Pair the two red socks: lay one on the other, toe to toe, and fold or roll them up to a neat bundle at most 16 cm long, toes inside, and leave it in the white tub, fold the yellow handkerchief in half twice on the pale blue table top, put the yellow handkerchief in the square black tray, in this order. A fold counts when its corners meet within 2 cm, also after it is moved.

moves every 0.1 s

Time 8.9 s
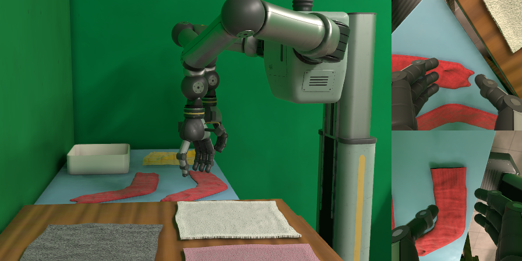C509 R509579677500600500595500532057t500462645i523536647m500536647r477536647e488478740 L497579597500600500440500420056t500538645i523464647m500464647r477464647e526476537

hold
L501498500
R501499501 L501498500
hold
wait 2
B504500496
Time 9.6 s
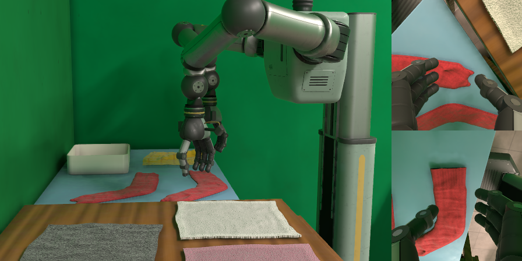C509 R509579677500600500595500532057t500462645i523536647m500536647r477536647e488478740 L497578597500600500440500420056t500538645i523464647m500464647r477464647e526476537

B512501484
L500500500 B519501472
B520501471
B512501483
hold
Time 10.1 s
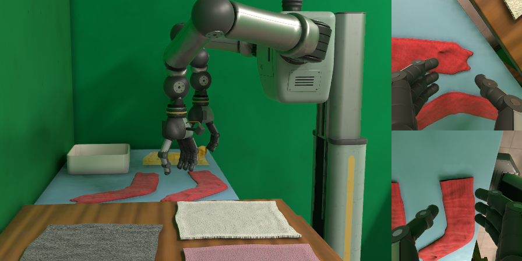C509 R502579682501600500597499525057t500462645i523536647m500536647r477536647e487478747 L484579603501600500434500425056t500538645i523464647m500464647r477464647e510476541

hold
hold
hold
hold
hold
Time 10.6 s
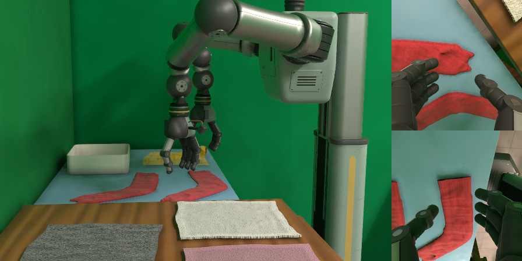C509 R504579682500600500597500525057t500462645i523536647m500536647r477536647e487478747 L486579603500600500434500425056t500538645i523464647m500464647r477464647e510476541

hold
hold
hold
R501508500t500501500i500499500m500499500r500499500 L502507502t500499500i500501500m500501500r500501500
R500519499t500504500i500495500m500495500r500495500 L501518504t500495500i500505500m500505500r500505500
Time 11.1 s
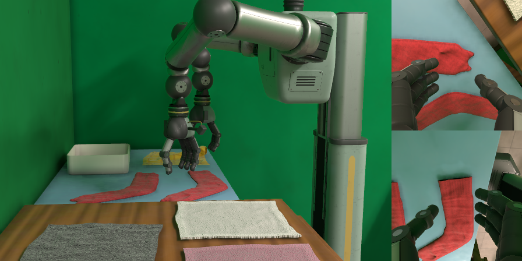C509 R504580682500600500597500525057t500462645i523536647m500536647r477536647e487479746 L486580603500600500434500425056t500538645i523464647m500464647r477464647e510476541

R500533499500499500500t500505500 L501531506500501500500
R501542499t500505500i500495500m500495500r500495500 L502539507t500495500i500505500m500505500r500505500
R502539499t500502500i500499500m500499500r500499500 L503536505i500502500m500502500r500502500
R502530500t500506499i500497499m500497499r500497499 L502528503t500499500
R501519500t500501500i500499500m500499500r500499500 L502518501t500497500i500502500m500502500r500502500e496509504
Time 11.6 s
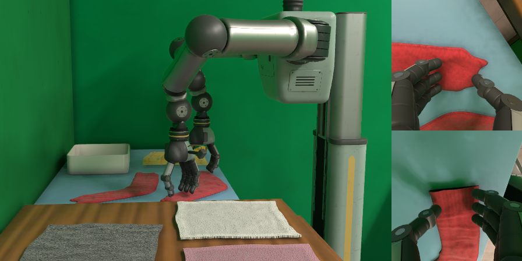C509 R504599682500600500597499526046t500467645i523531647m500531647r477531647e485494744 L486598606500600500434500425046t500533645i523469647m500469647r477469647e506488545

R501510500t500504500i500497500m500497500r500497500 L502510501t500499500i500501500m500501500r500501500
Rt500500501i500500501m500500501r500500501
L500502500
Rt500499500
Rr500501500
Rt500502500i500499500m500499500r500499500 Lt500498499i500501500m500501500r500501500
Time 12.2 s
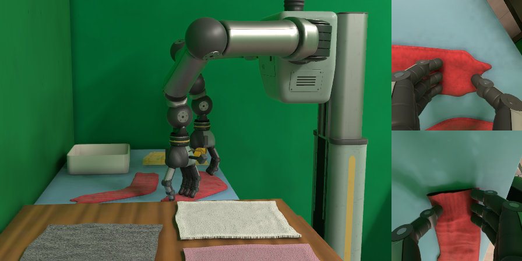C509 R504601682501600501597499526043t500469645i523529646m500529646r477529646e485495744 L487600606500600500433500426044t500532645i523470646m500470646r477470646e505489546

R500503500t500505500i500496500m500495500r500495500 Lt500494500i500505500m500505500r500505500
R500502500 Lt500495500
Rt500505500i500496500 Lt500495500
Rt500505500i500496500m500496500r500496500 Lt500495500i500504500m500504500r500504500
Rt500505500i500496500m500496500r500496500 Lt500495500i500504500m500504500r500504500
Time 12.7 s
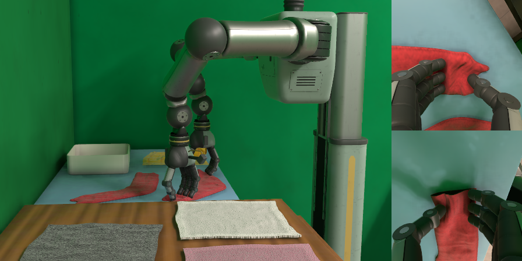C509 R504601682500600500597500526033t500474645i523525646m500524646r477524646e485495744 L486600606500600500433500425032t500525645i523475646m500475646r477476646e505489546

Rm500496500r500496500 Lt500495500i500504500m500504500r500504500
Rt500504500i500496500m500496500r500496500 Lt500495500i500504500m500504500r500504500
Rt500504500m500496500r500496500 Lt500495500i500504500m500504500r500504500
Rt500504501i500497501m500496501r500496501 Lt500495500m500504500r500504500
R501501500500499500500t500504501i500497501m500496501r500496501 Lt500495500i500504500m500504500r500504500
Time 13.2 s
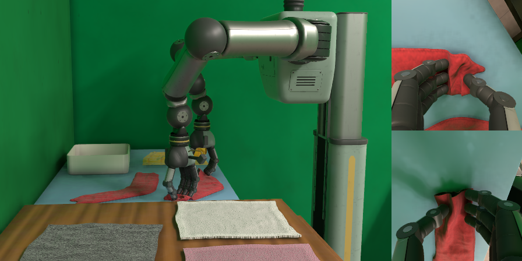C509 R504600682500600500597500526023t500479645i523521646m500519646r477519647e485495744 L486600606500600500433500425021t500519645i523479646m500480646r477481646e505489546

Rt500505500i500496500m500496500r500496500 Lt500495500r500504500
R500502500t500506500i500495500m500495500r500495500 Lt500495500i500504500m500504500
Rt500506500m500495500r500495500 L501501499t500495500r500504500
Rt500505500i500496500m500495500r500495500 Lt500495500i500504501m500504501
Rt500505500i500496500m500495500r500495500 Lt500495500r500504500
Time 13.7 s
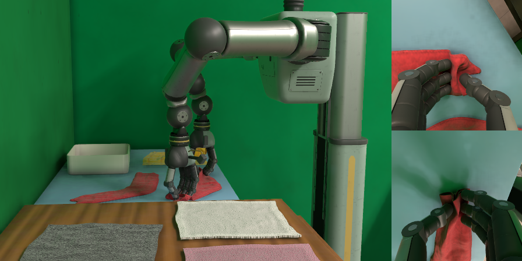C509 R504600681500600500596500527009t500485645i523515646m500512646r477512647e485495744 L486600606500600500433500425010t500513645i523484646m500485646r477486646e505489546

Rt500505500i500496501m500495500r500495500 Lt500495500i500504500m500504500
Rt500505500i500496501m500495500r500495500 Lt500495500i500505500m500505500r500504501
Rt500505500i500496500m500495500r500495500 Lt500495500i500505500m500505500r500504501
R501500501t500505500i500495500m500495500r500495500e499496500 L501499499t500495500i500505500m500505500r500504500
R501497501t500501500i500495500m500494500r500495500 L500496499t500495500i500505500m500505500r500506500
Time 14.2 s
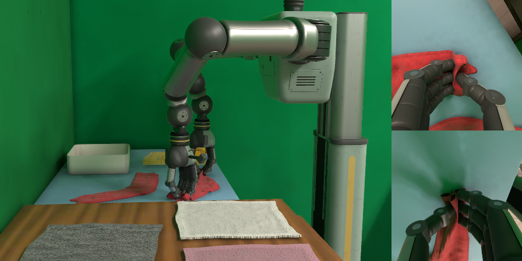C509 R504600682500600500596500527002t500489646i523509647m500508648r477505647e485494744 L486600606500600500433500425001t500507645i523489647m500489647r477491647e505489546

R500490499i500495500m500493499r500495500 L498489498t500494500i500505500m500506500r500506500
R498482496i500495500m500492499r500496500 L495482497i500505500m500508499r500505500
R496475492i500495500 L491475495t500497499i500506500m500504499r500506500
R494472488i500495500 L486470493500501500500i500506500m500504498
R491470484500502500500t500508497i500499499m500494497r500497499 L481468490500502500500i500506500
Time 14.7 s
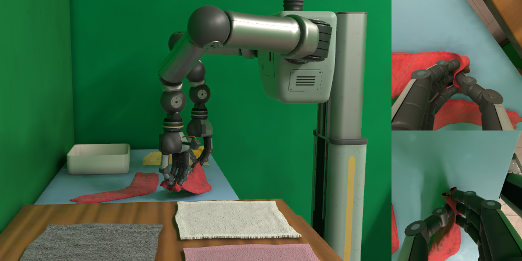C509 R501589677500600500596500526001t500487646i523502647m500505649r477501647e484487742 L481588603500600500433500426001t500507647i523496647m500489649r477498647e507482544

R489468483500504500500t500514494i500497497m500491495r500494497e497474489 L477467489500504500500t500489495i500503498m500509497r500503498
R488467482500506500500t500520491i500494497m500488494r500492496e498466485 L476467488500507500500t500484492i500504496m500512495r500506496
R488468481500508500500t500520490i500494497m500487494r500492496e499468484 L476468488500509500500t500479489i500506495m500515494r500507495
R488470480500510500500e500475485 L476470488500510500500i500505497r500506497
R488474481500510500500r500497498e501475484 L475473488499511500500
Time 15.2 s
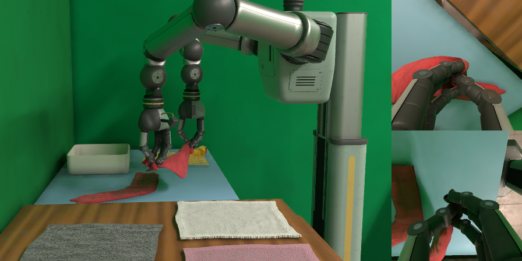C509 R494572667500600500599500512000t500493644i523496643m500509649r477494644e484472733 L467571596500600501422500437000t500503645i523503643m500486649r477504643e510472542

R487480481500509500500t500515493e502474481 L474480488499509500500
R487487480500506500500t500514493m500483493e500484481 L474487488500506500500t500483491
R486496480500503500500e497498482 L473495487500504501500
R486502480e496503482 L473501487t500484491
R489504483499501500500 L477504489
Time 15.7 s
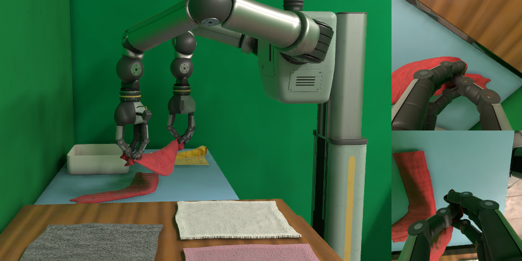C509 R486568655500600500600500504000t500494644i523496643m500510650r477493643e483465723 L452567589500600500417500444000t500502645i523503643m500485649r477506643e508469546

R491503486 L481503491
R494502490 L488502494
R497501494 L494501497
R499500498 L498500499
hold
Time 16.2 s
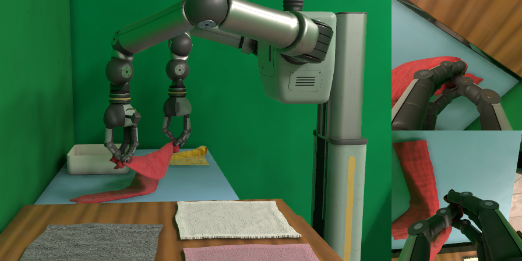C509 R483569651500600500600500503000t500494644i523496643m500510650r477493643e482466718 L447568586499600500417500444000t500502645i523503643m500485649r477506643e506470548

hold
R501500501
L501499501
hold
L501499502
R501499502
hold
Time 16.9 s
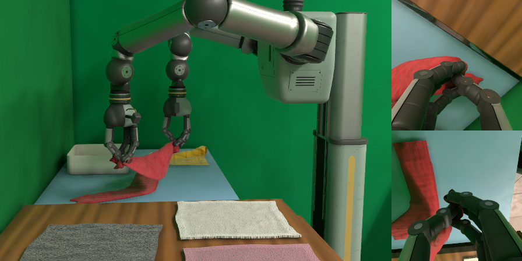C509 R483569651500600500600500503000t500494644i523496643m500510650r477493643e482466719 L446568587499600500417500444000t500502645i523503643m500485649r477506643e506470548

hold
hold
L501499501
R501502501 L501501501
R501505501 L501505501
R500511501 L499511502
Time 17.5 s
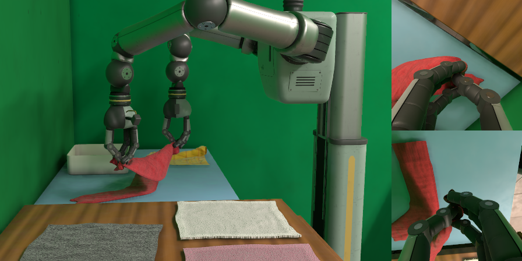C509 R483571652500600500600500503000t500494644i523496643m500510650r477493643e482467719 L446570587499600500417500444000t500502645i523503643m500485649r477506643e506471548

R498518502 L498517502e493508508
R495523504 L495523504
R490525507500500500500 L490525507
R485525510 L485525510
R479524514 L479523513
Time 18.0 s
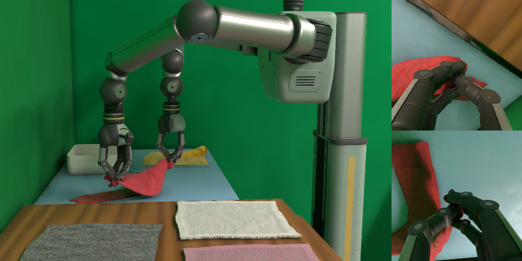C509 R477584655500600500600500503000t500494644i523496643m500510650r477493643e481475719 L440583590500600500417500444000t500502645i523503643m500485649r477506643e501478555

R475521516 L476520515
R474519516 L474518516
R474518516e500508504 L474517516
R475517516 L476516515
R478514513 L478515512499500500500
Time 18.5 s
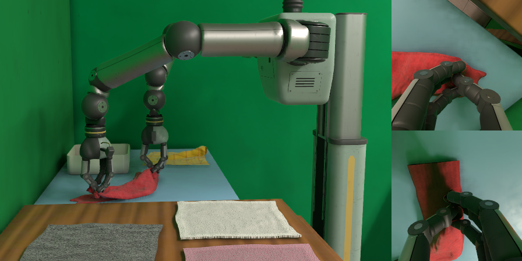C509 R463595663500600500600500503000t500494644i523496643m500510650r477493643e480481722 L426594598500600500417500444000t500502645i523503643m500485649r477506643e493489574

R481512512 L480513511
R485509510 L486509510
R491506506 L491505506
R496503503 L496502503
hold
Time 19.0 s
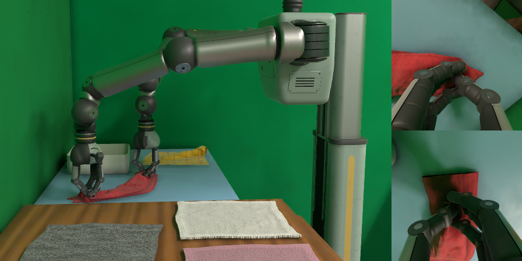C509 R456599667500600500600500503000t500494644i523496643m500510650r477493643e480484723 L419598603500600500417500444000t500502645i523503643m500485649r477506643e490498592

L502499499
hold
hold
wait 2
L504499499
hold
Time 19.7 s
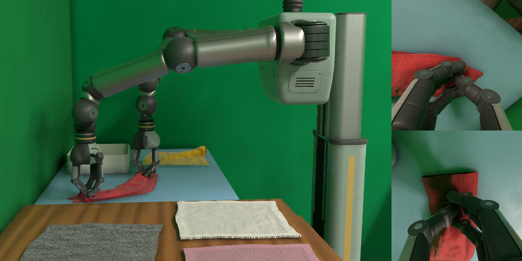C509 R457599667500600500600500503000t500494644i523496643m500510650r477493643e480484724 L419598602500600500417500444000t500502645i523503643m500485649r477506643e490498592

hold
hold
R501501500t500513493i500501500m500483493 L501498504t500485491i500499500r500499500
Rt500501497i500512503m500495496r500511503 L499497508t500497496i500490503m500509496r500490503
Rt500479502i500528506m500516499r500531506 L499497508t500520501i500476505m500491498r500473505
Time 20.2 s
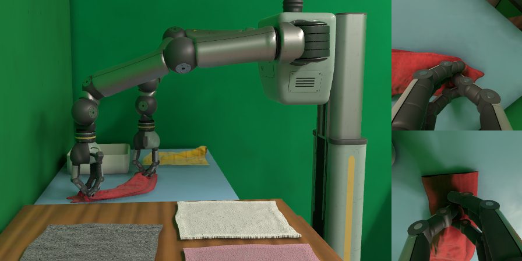C509 R457599667500600500600500503000t500494644i523498643m500510649r477495643e480484723 L419597604500600500417500444000t500502644i523501643m500485649r477504644e490499594

Rt500469502i500538504m500530498r500544504 L499498506t500531501i500464504m500480498r500462504
R501500500t500465502 L501497504t500536500i500471501m500477498r500471501
Rt500474500i500522499m500523498r500522499 L504496502t500525499i500480499m500484499r500480499
Rt500485499i500514499m500515498r500517498 L505495501t500513499m500493499r500490499
R501498500t500493499m500507499r500514498 L505495500
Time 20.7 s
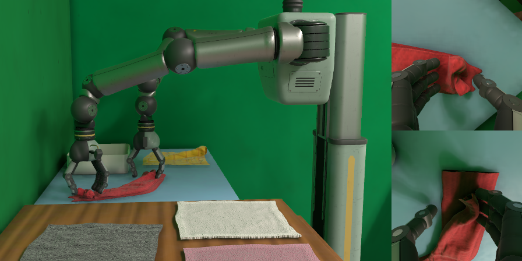C509 R456599667500600500600500503067t500458646i523539647m500542647r477540647e480484723 L418596606500600500417500444055t500537645i523465647m500463647r477465647e490499597

R501495500m500501500r500506499 L505494500t500502500
R501492500r500499500 L506495500
R501487500 L507498502501502499500
R501480500 L509501503501503498500
R501472502 L509501504501504498500
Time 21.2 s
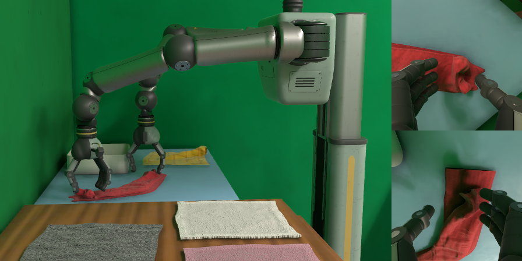C509 R457594667500600500600500503071t500455645i523543647m500543647r477544646e481481725 L420595607501600501416501446057t500538645i523463646m500463647r477463647e490496594

R501466504r500499500 L508501504501504499500
R501464509 L506503502501502499500
R501466517e507477516 L504505500
R501471528 L503506501
R500479539 L503506500
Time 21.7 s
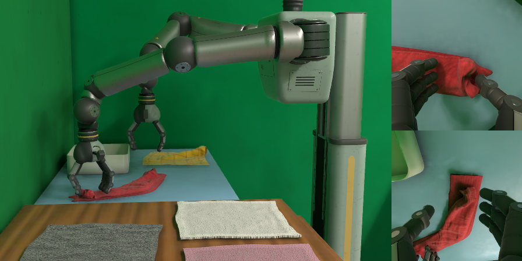C509 R456576675500600500600500503071t500455645i523543647m500543647r477544646e485468735 L421597608503600502414504449057t500538645i523463646m500463647r477463647e490498596

R500487548 L503507500
R500489553 L502506500
R500491555501501500500
R500491554e522494536
R500492548e521495531
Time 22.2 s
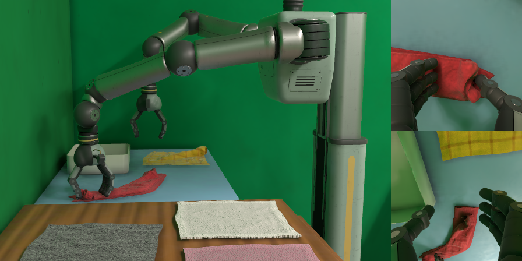C509 R456570703500600500600500502071t500455645i523543647m500543647r477544646e495465757 L421600609503600502414504449058t500538645i523463646m500463646r477463647e491500597

R500492540e517499524
R500495528e512499516
R500496518
R501498507 Lt500501500
R501499501 Lr500499500
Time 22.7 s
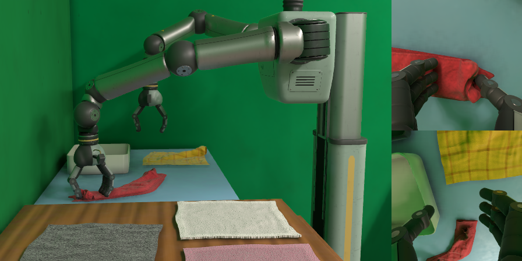C509 R456568717500600500600500502071t500455645i523543647m500543647r477544646e502464766 L421600609503600502414504449058t500538645i523463646m500463646r477463647e491500597

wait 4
R500498498
hold
hold
Lt500501501m500500501
hold
hold
L503501499t500498500i500502500m500502500r500502500
L503502499t500495499i500505500m500505499r500505500
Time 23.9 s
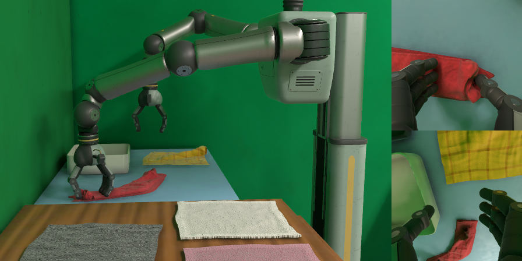C509 R455568717500600500600500502071t500455645i523543647m500543647r477544646e502464766 L421600609503600502414504449057t500538645i523463646m500463647r477463646e491500597

hold
L504501499t500495500i500505500m500505500r500505500
Lt500495500i500505500m500505500r500505500
L503500498i500505500r500505500
Lt500495500i500505500m500505500r500505500
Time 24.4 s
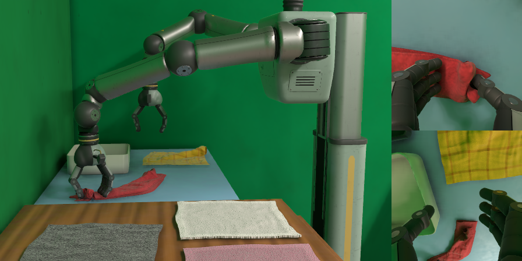C509 R455568717500600500600500502071t500455645i523543647m500543647r477544646e502464766 L422600609503600502414504449046t500533645i523470646m500469646r477469647e491500597

Lt500495500i500505500m500505500r500505500
Lt500495500i500505500m500505500r500505500
Lt500495500i500505500m500505500r500505500
Lt500495500i500505500m500504500r500505500
Lt500495500i500505500m500504500r500505500
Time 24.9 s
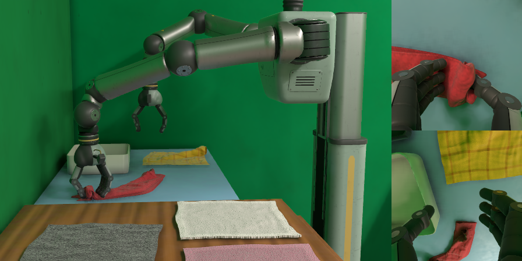C509 R455568717500600500600500502071t500455645i523543647m500543647r477544646e502464766 L422600609503600502414504449034t500527645i523476646m500475646r477475646e491500597

Lt500495500i500505500m500504500r500505500
Lt500495500i500505500m500504500r500505500
Lt500495500i500505500m500504500r500505500
Lt500495500i500505500m500504500r500505500
Lt500495500i500505500m500504500r500505500
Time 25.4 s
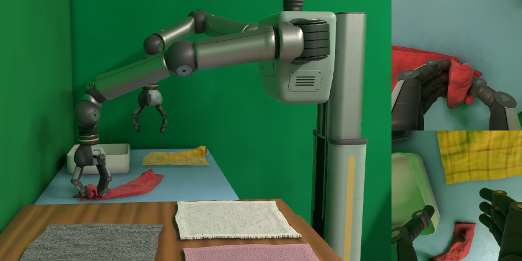C509 R455568717500600500600500502071t500455645i523543647m500543647r477544646e502464766 L422600609503600502414504449022t500520645i523483647m500481646r477481646e491500597

Lt500495500i500505500m500504500r500505500
Lt500495500i500505500m500504500r500505500
Lt500495500i500505500m500504501r500505500
Lt500495500i500505500m500504501r500505500
Lt500495500i500505500m500504500r500505500
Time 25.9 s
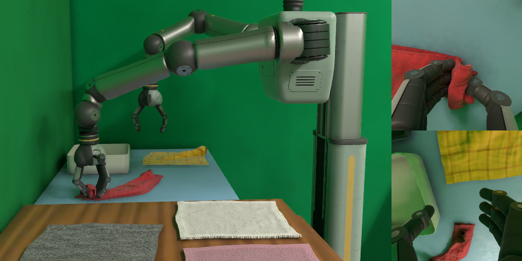C509 R455568717500600500600500502071t500455645i523543647m500543647r477544646e502464766 L422600609503600502414504449010t500514645i523489647m500486647r477487647e491500597

Lt500495500i500506500m500505500r500505500
Lt500494500i500506500m500505500r500505500
Lt500494500i500506500m500506500r500505500
L503500498t500498499i500507499m500507499r500506500
L504497499i500507499m500502499r500506500
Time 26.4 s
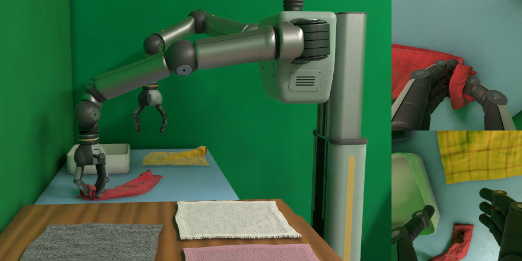C509 R455568717500600500600500502071t500455645i523543647m500543647r477544646e502464766 L422599609503600502414504449006t500512647i523494648m500488648r477491648e491500597

L505491501500498501500r500507499
L507484504500497501500t500495498i500503499m500504499r500503499
L510478506500496500500t500487495i500506497m500508497r500505497
L512473509500495500500t500481491i500509495m500512495r500508495
R502499499 L514472512500493500500t500477488i500511494m500514494r500510495
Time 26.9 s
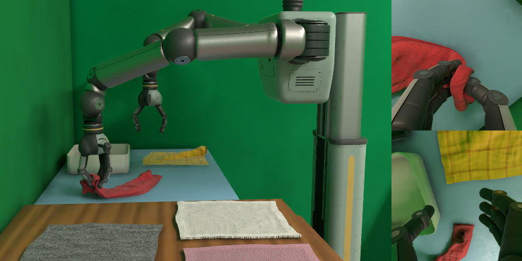C509 R455568717500600500600500502071t500455645i523543647m500543647r477544646e502464766 L425591612502600502417503444006t500512646i523499647m500488648r477496646e490491588

L516471515500491500500
L520473519499488500500t500479489i500508496
L523474523499486500500
L527477528500484500500t500480490e502482495
L530482530500483500500e502480499
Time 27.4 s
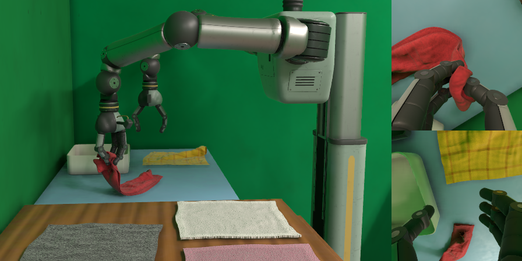C509 R455568717500600500600500502071t500455645i523543647m500543647r477544646e502464766 L435576624501600501433502426005t500510645i523501645m500487648r477498645e492481581

L532490532500482500500e501485505
L531497533500481500500e499495510
L531505532500481500500e498500513
L529512530500482500500e498504513
L526519527500484500500
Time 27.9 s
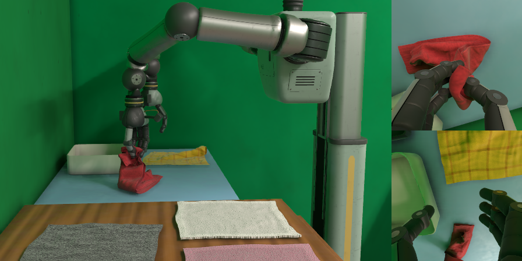C509 R455568717500600500600500502071t500455645i523543647m500543647r477544646e502464766 L452577642500600500461500408005t500510645i523502645m500487648r477499645e491477585

L522523523500486500500
L518524518500489500500r500506497
L514525513500492501500
L510523509500494501500
L508520506500495500500
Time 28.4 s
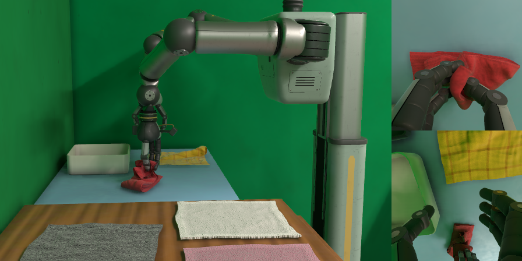C509 R455568717500600500600500502071t500455645i523543647m500543647r477544646e502464766 L460590652500600500480500402005t500510645i523502645m500487648r477499645e490487591

L506514504
L504509503500498500500
L502504501
hold
hold
hold
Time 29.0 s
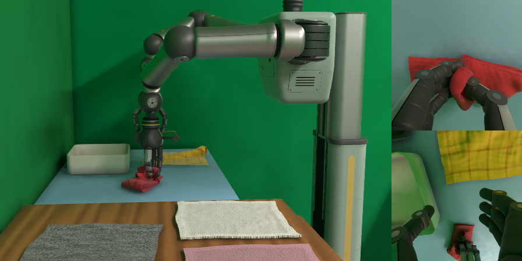C509 R455568717500600500600500502071t500455645i523543647m500543647r477544646e502465766 L462595653500600499483499401005t500510645i523502645m500487648r477499645e490491593

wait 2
L500499499
L499499498
hold
L501499499
hold
Rt500498500i500503500m500502500r500502500 L499499500t500482491i500505498m500514495r500505498
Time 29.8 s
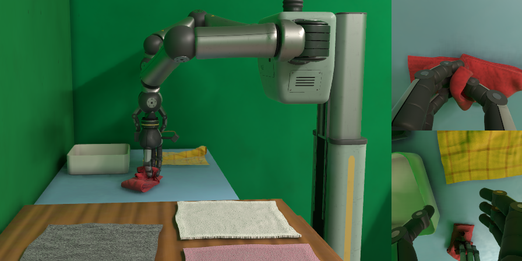C509 R455568717500600500600500502071t500455645i523543647m500543647r477544646e502465766 L461595653500600500483500401005t500510645i523502645m500487648r477499645e490491593

Rt500494500i500506500m500506500r500506500 L493498501t500497497i500491501m500502498r500492501
Rt500491500i500509500m500509500r500509500 L489497501t500519500i500471502m500484499r500473502
Rt500489500i500511500m500511500r500511500 L491498501t500530501i500466502m500479499r500469502
Rt500488500i500512500m500511500r500511500 L495500501t500533500i500472500m500477499r500475500
Rt500487500i500512500m500512500r500511500 L498500500t500521500i500479499m500484499r500481499
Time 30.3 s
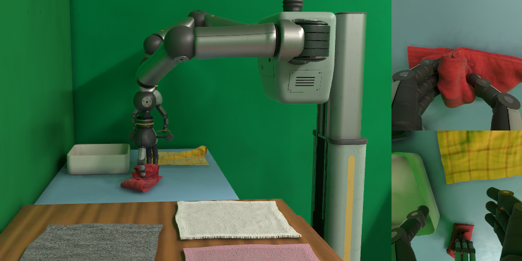C509 R455568717500600500600500502094t500444645i523555647m500555647r477555647e502465766 L457594654500600500483500401046t500532646i523471647m500468647r477471647e490491595

Rt500487500i500511500m500511500r500511500 L500498499t500510499i500489499r500489499
Rt500489500i500511500m500511500r500511500 L501496499
Rt500491500r500508500 L501495499
L501495499
L501493499
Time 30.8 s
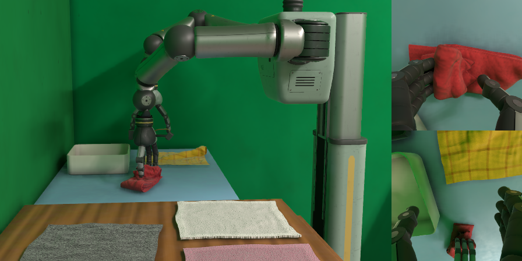C509 R455568717500600500600500502123t500429645i523570647m500570647r477570647e502464766 L456593654500600500483500401064t500542645i523460647m500460646r477460646e490490595

L501489499
L501485498e499489499
L501483496
L500483492
L499486485
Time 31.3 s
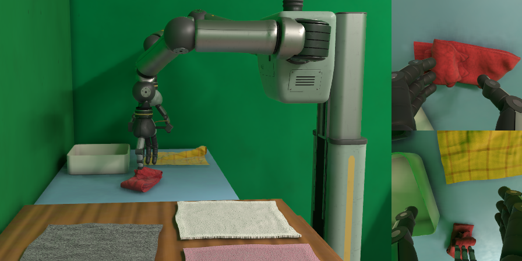C509 R456568717500600500600500502125t500428645i523570647m500570647r477570647e502464766 L456586652500600499483500401064t500542645i523460647m500460646r477460646e490484593

L497490477
L495493470
L495495466
L495496468
L496497473
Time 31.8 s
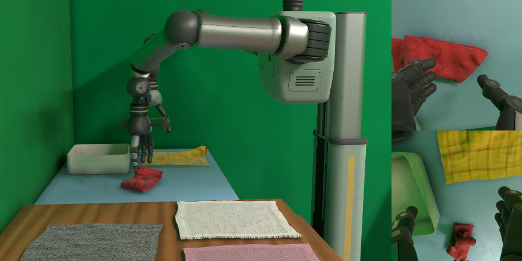C509 R455568717500600500600500502125t500428645i523570647m500570647r477570647e502464766 L453582637500600500483500401064t500542645i523460647m500460646r477460646e492482580

L498498482
L499498489
hold
L501499498
hold
hold
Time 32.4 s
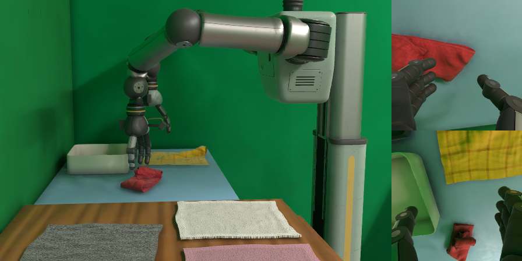C509 R455568717500600500600500502125t500428645i523570647m500570647r477570647e502464766 L452582632500600500483500401064t500542645i523460647m500460646r477460646e492481576

L501506499502500500500t500497500i500502500m500503500r500503500
L500513498505500500500t500495500i500505500m500505500r500505500e501508494
L499523496507500499500t500495500m500505500
L499531496509500498500t500495500i500505500m500505500r500505500
L500532496508500499500t500495500i500505500m500505500r500505500
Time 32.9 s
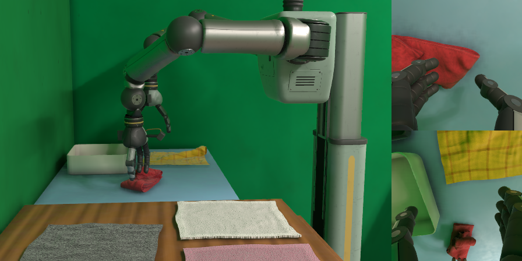C509 R456568717500600500600500502125t500428645i523570647m500570647r477570647e502464766 L452591631502600509483509402055t500538645i523465647m500465646r477465646e493488572

L500525497505500500500t500495500i500505500m500505500r500505500
L500516499t500495500i500505500m500505500r500505500
L501509500t500495500i500505500m500505500r500505500
Lt500495500i500505500m500505500r500505500
Lt500495500i500505500m500505500r500505500
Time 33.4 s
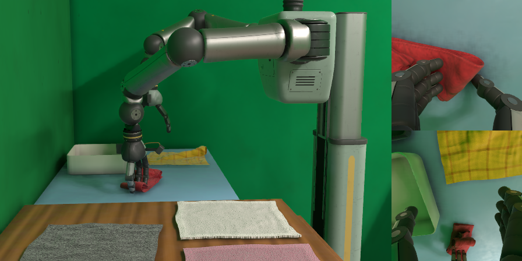C509 R456568717500600500600500502125t500428645i523570647m500570647r477570647e502464766 L451599631502599514483514402042t500531645i523472647m500471647r477471647e494493570

Lt500495500i500505500m500505500r500505500
Lt500495500i500505500m500505500r500505500
Lt500495500i500505500m500505500r500505500
Lt500495500i500505500m500505500r500505500
Lt500495500i500505500m500505500r500505500
